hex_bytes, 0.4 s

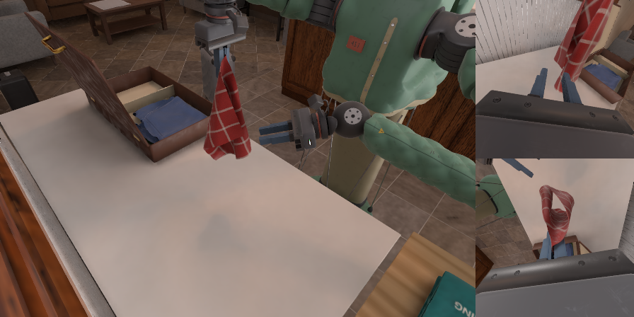R -34 313 657, 0 100 0, -73 0 -69, 2. L 73 443 580, -96 28 6, 6 -1 100, 29. Base. Camera 736, 1 67 74, 100 -1 0

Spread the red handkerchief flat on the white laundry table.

7F1804803800800800FF889887A8BC9877C17A6BC6800800800
